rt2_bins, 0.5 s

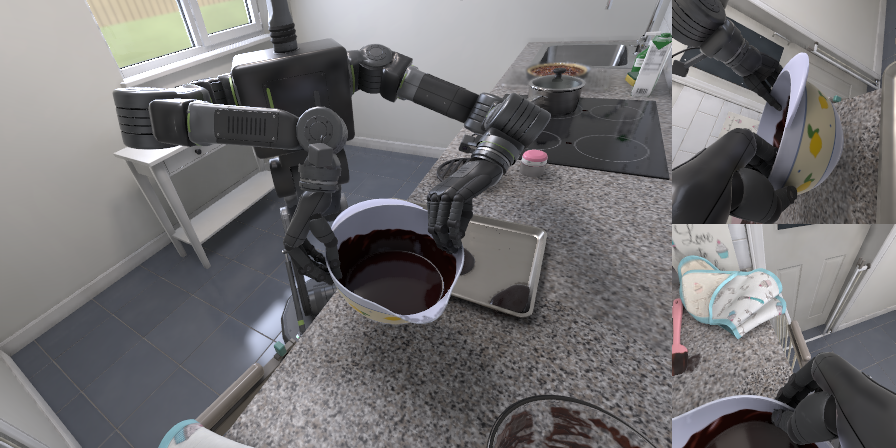R 571 -31 156, 44 33 -84, 5 -94 -34, 0, tips 14 41 124, 20 52 125, 3 54 125, -13 51 121, -28 51 109. L 569 173 157, 44 -19 -88, -2 97 -23, 0, tips 16 -40 123, 23 -52 124, 3 -53 125, -12 -57 121, -27 -61 108. Camera 951 -54 543, -79 9 -61, 21 97 -13

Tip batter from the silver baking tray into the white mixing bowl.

0 179 94 121 127 118 132 255 128 128 128 128 130 130 128 128 128 128 128 128 128 128 128 174 94 120 127 120 131 255 128 128 128 128 128 128 128 128 128 128 128 128 128 128 128
